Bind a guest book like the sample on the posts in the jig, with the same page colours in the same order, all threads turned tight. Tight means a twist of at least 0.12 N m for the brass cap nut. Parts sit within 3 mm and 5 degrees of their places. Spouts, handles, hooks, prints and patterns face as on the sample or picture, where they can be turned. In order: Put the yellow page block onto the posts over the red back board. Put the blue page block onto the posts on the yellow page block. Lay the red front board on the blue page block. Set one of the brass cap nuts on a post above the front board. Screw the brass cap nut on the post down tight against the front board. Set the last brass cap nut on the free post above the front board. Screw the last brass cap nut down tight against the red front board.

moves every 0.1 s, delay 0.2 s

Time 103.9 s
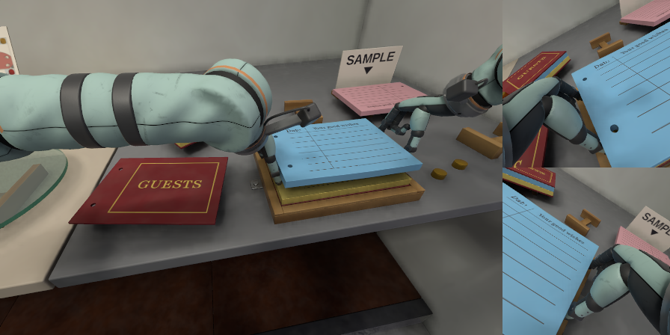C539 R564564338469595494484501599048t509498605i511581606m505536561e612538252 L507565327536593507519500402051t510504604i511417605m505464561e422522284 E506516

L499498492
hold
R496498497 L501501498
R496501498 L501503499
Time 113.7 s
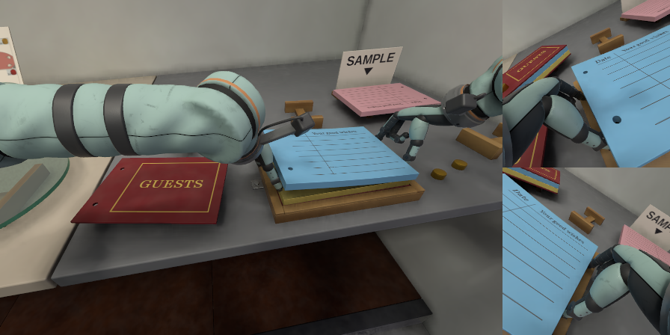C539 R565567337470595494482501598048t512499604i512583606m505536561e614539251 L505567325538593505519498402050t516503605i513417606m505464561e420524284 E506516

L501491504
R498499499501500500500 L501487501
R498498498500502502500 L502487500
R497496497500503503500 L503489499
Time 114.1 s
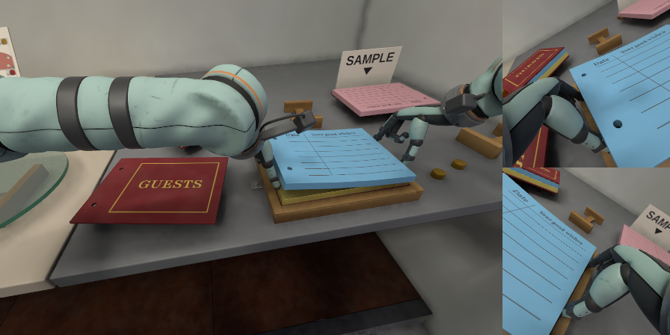C539 R564567337469595494482501598048t513498604i513583606m505536561e614539251 L505566326534594504517499401051t513504605i512418606m505464561e421522284 E506516

R496493497 L502491499
R496489497 L501493499
R496484498 L500494500
R497483500 L500494501
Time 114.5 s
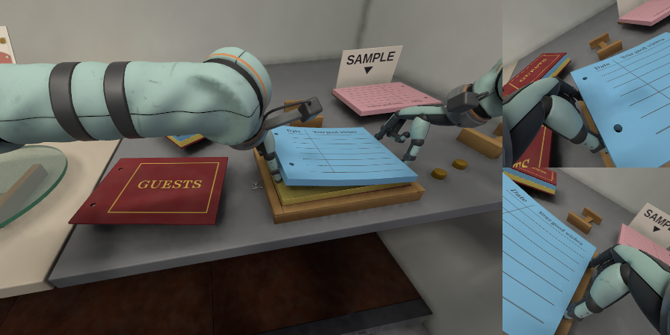C539 R564566336467594495485500599048t510498604i512583606m505536561e614539249 L506562326534594505517500401051t511504605i511418606m505464561e422520283 E506516

R497486502 L501495503
R497490503500500501500 L501496504
R497494502
L501498500
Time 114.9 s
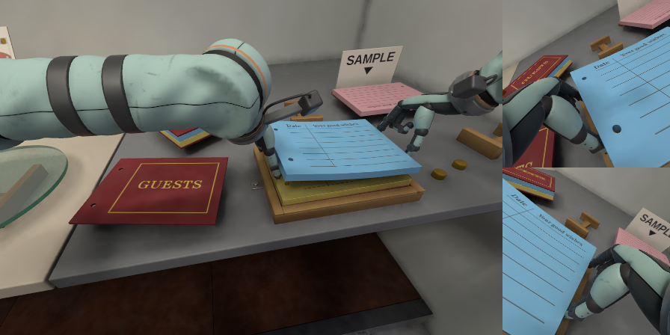C539 R564561337467594495485500599048t509499604i511583605m505536561e613537250 L506561327534594506517500401051t510504605i511418606m505464561e422520283 E506516

hold
hold
R496495497 L500503498
R495494497 L499507498
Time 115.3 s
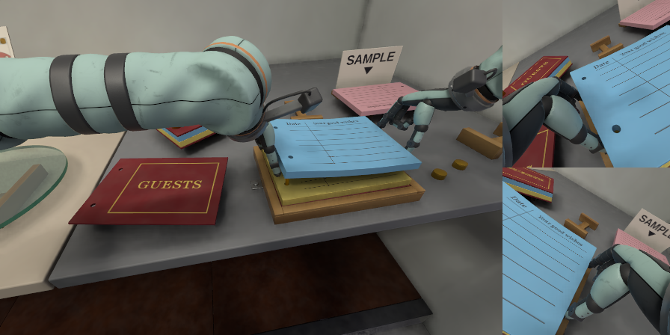C539 R564560338467594495486500599048t508499604i511583605m505536561e612537251 L506561328534594506517500401051t510504605i511418606m505464561e422520283 E506516

L500508498
L500508499
R497498498 L501506499
R497499498 L501502499
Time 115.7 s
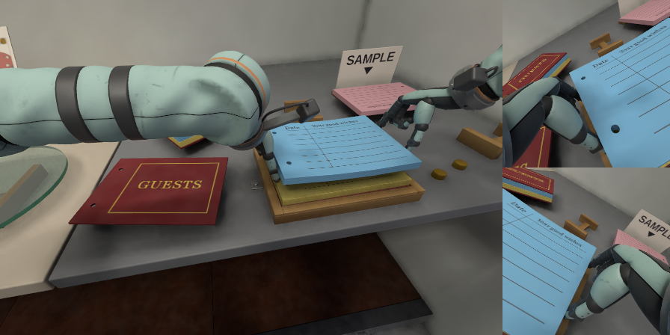C539 R564560337467594495486500599048t508499604i511583605m505536561e612537251 L506565328534594506517500401050t510504605i511418606m505464561e422522283 E506516

R496499498 L501500499
R496499498
hold
hold
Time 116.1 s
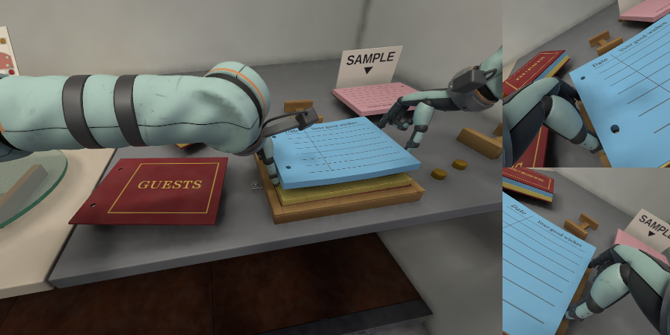C539 R564561337467594495486500599048t508499604i511584605m505536561e612537251 L506566328534594506517500401051t510504605i511418606m505464561e422522283 E506516

hold
R496499497 L501498498499500506500
R496500497 L501498498498500512500
R497501498 L502499499498501515500
R497502498 L501500499498500515500
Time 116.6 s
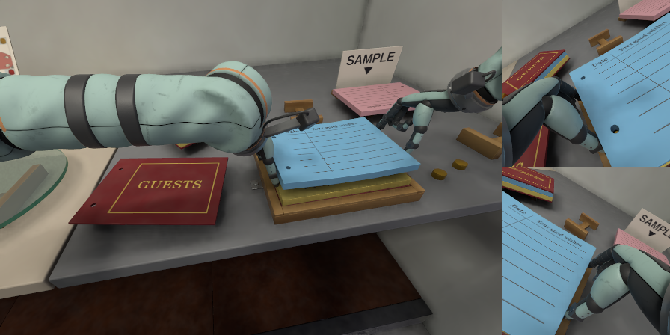C539 R564561337467594495486500599048t508499604i511584605m505536561e613537251 L506566328531595505517500402051t510504605i511418606m505464561e423522284 E506516

R496503498 L501501499498500511500
R496503499 L501503499499500507500
R496501499
hold
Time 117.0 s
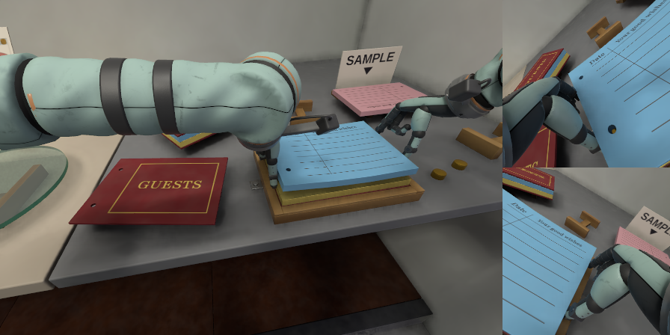C539 R564563337467594495486500599048t508499604i511584605m505536561e613538251 L505567328512599502517500402051t510504604i511418606m505464561e431518284 E506516

L501498498500501501500
hold
L501498499
hold
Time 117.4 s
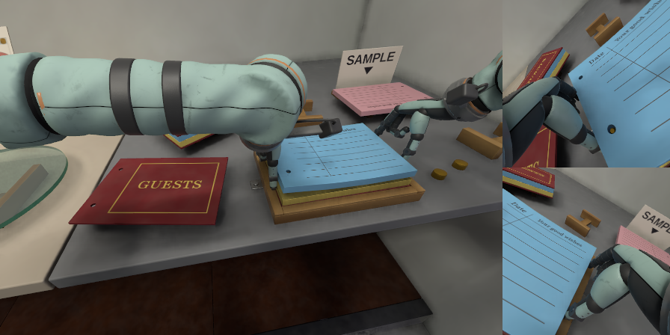C539 R564564337467594495486500599048t508499604i511584605m505536561e613539250 L505568328509600502517500402050t510503605i510417606m505464561e432518284 E506516

R497499498 L500500499
R497501498 L500501498
R498501498 L499500498500500499500
R499499498 L498498499501500498500
R500497499 L497497499501501498500
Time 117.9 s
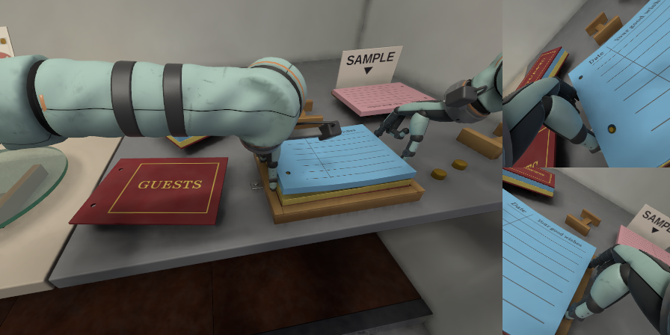C539 R564566337467594495486500599048t508499604i511583605m505536561e613539250 L505569327509600502517500401050t510503605i511417606m505464561e432519284 E506516

R500496499 L497497498500501498500
R500497499 L498498498500500499500
hold
hold
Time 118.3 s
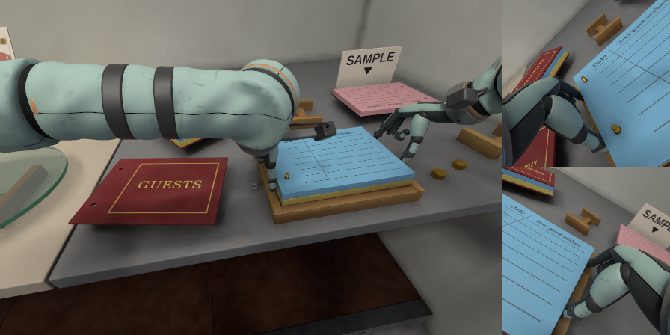C539 R565566337466594495485500599049t511499604i513584606m505536561e613539250 L504569327512599502517500401051t512504605i512418606m505464561e430519284 E506516

hold
hold
L498498500
R498497498 L497498501
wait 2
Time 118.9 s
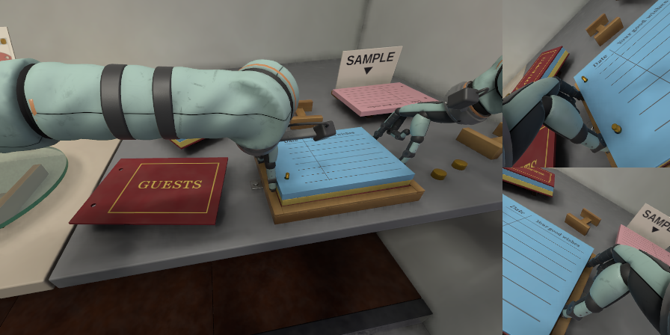C539 R565566337466594495485500599049t512499604i513584606m505536561e613539250 L504569328512599502517500401051t512504605i512418606m505464561e430519284 E506516

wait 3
R497499500
R496499501 L498497500
L498497500500499499500
hold
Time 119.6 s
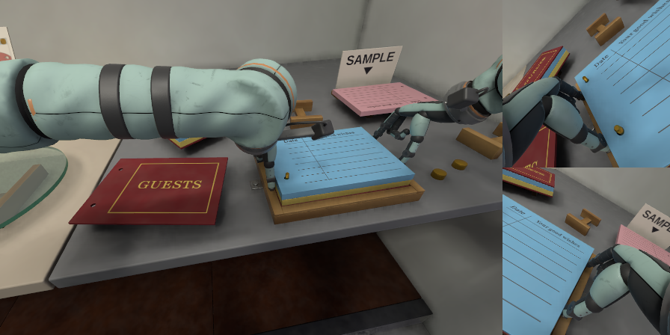C539 R564566337466594495485500599049t511499604i513584606m505536561e613539250 L504569328512599502517500401051t512504605i513418606m505464561e429519284 E506516

hold
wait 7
R498499500
hold
hold
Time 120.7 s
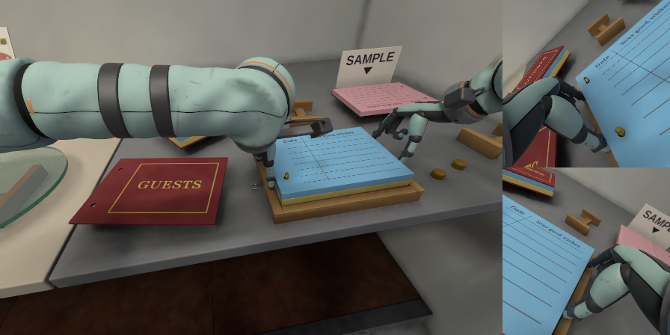C539 R564566338466594495485500599049t511498604i512583606m505536561e613540251 L503568328512599502518500402051t512504605i513418606m505464561e429519284 E506516

R498498499
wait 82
R501498499 L496498499
R503496500t502501501 L493496498500500498500
R504490500t501499501 L493490498500500496500t500501500m500500501
R501484499t501496500i500501500m500500501 L492484498501501496500t500502500i500498499
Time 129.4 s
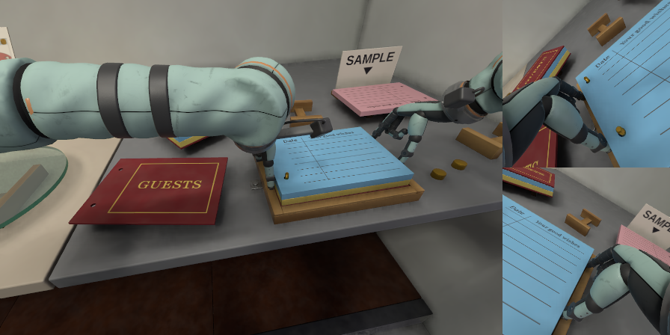C539 R564566338466594495485500599049t511498604i513583606m505536561e613539251 L503568328512599502518500402051t512504605i513418606m505464561e429519284 E506516

R487482495500501499500 L481481497m500500502
R469483491500502498500 L466481496500502499500i500497499m500500501
R453486488500503497500t500499500 L452484496500504499500i500496499
R443489485500504497500 L442489496500504499500
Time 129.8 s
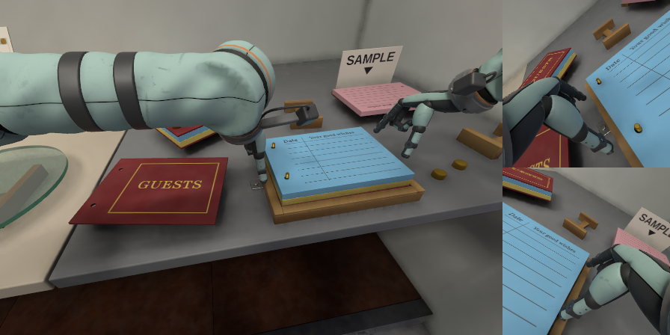C539 R561560337467594495486500599052t513495605i513584606m505536562e611536252 L496562327517599503516500401052t512506605i513419606m505464562e417517280 E506516

R439493484500505497500 L439492495499504499500i500497499
R440495484500504497500 L439494495499505500500i500499500
R441497484500504498500 L440496495500505500500i500501500
R440498484500505498500 L440496495500504499500i500501500
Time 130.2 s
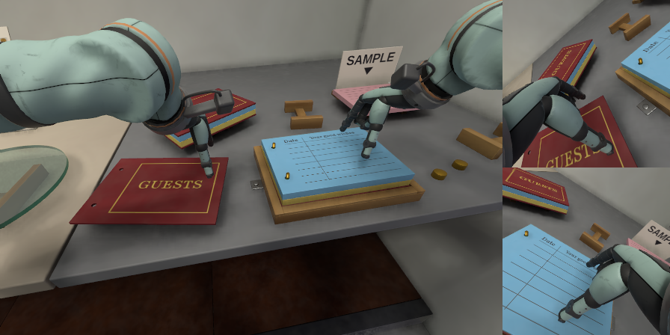C539 R541557332471596497492501600053t513494605i513584606m505536562e606532257 L476558326519598502511500401054t512506605i512415605m505464562e400520272 E506516

R440499484500505497500 L440498495500504500500
R441501484500504497500 L441500495500504500500i500496499
R442503485501504497500e452486516 L442502495500504500500i500495499
R444506485501504498500 L445504495499504500500i500496499
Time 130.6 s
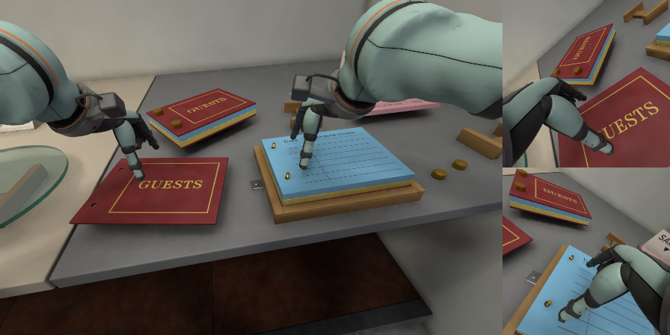C539 R515556326475597499499501600053t513494605i513584606m505536562e591526266 L449557325520598501504500400052t512506605i513419606m505464562e381524256 E506516

R457509488500503499500 L457506496500504500500i500499500
R472510492500502499500 L472509497500503500500i500501500
R488506496 L487505499
R497501498
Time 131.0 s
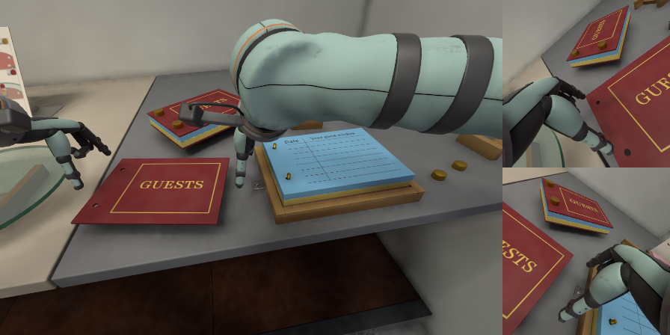C539 R492560321479598500505501600053t513494605i513584606m505536562e571521272 L426560323521598500498500400054t512506605i513415605m505464562e373527240 E506516

hold
hold
hold
hold
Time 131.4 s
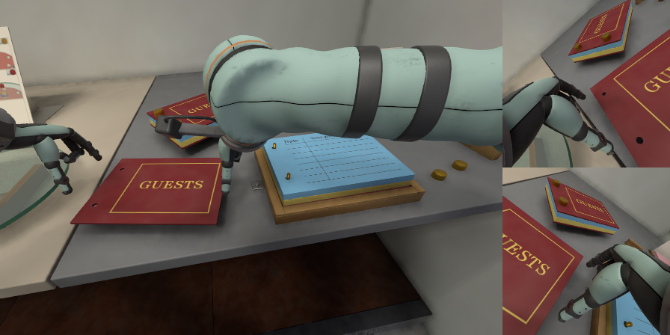C539 R488562320479598501505500600053t513494605i513584606m505536562e567521273 L422562323521598499497500400053t512506605i513416605m505464562e372527237 E506516

R502499499 L502499499
R504499499 L503499499
hold
hold
hold
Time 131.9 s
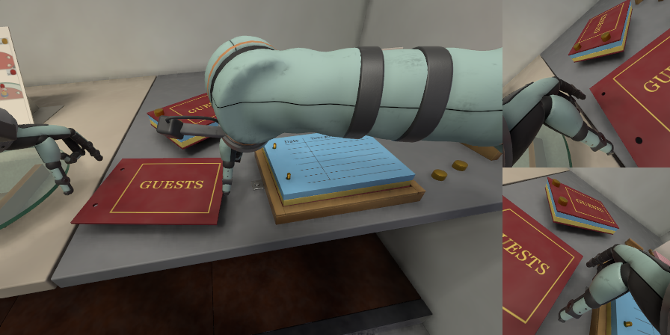C539 R488562320479598501505500600053t513494605i513584606m505536562e568521273 L423562323521598499496500400053t512506605i513416605m505464562e372527238 E506516

R500506498500501500500t500503500i500497500 L501505498t500497500i500503500
R500513497t500501500i500501500 L500512497t500499500i500502500
R500516498i500501500m500500499 L500516497i500502500
R499515498t500501500i500500499m500500501 L502515498t501500500i500502500
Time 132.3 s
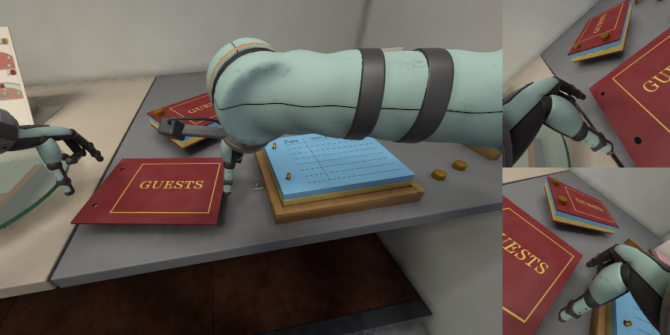C539 R488564320479598501506501600050t513496605i513581606m505536562e568522273 L423564323521598499496500400051t512504605i513418605m505464562e371527237 E506516

R497510499t500501500i500502499m500501500 L505509499m500500499
R495504499 L507504499m500499500
R494500499t500499500i500501500 L509500498t500499500m500500499
R493499499t499500500i500498500 L509499498t500498500i500499500m500500501
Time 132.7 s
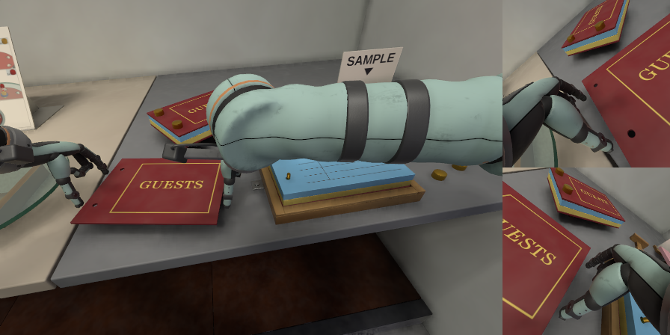C539 R487570320479598501506501600049t513497605i513581606m505536562e567525274 L423570323521598499497500400050t513504605i513420605m505464562e371528237 E506516

Rt501500500m500499499 L506498499t501499500
L504498499
Lt504500500
R498498498t504501501i502498501 Lt505500500
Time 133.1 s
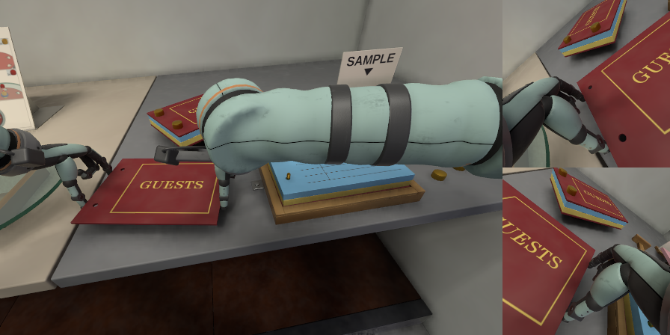C539 R485571320480598501506500600050t509496604i511582605m505537561e565525275 L426570323521598499497500400049t509503604i511419605m505464563e372528239 E506516

Li503500501
R499497498 L503497499t506499500
R500494499 L505493499t507499500
R507483501 L512483499500499500500i504499500
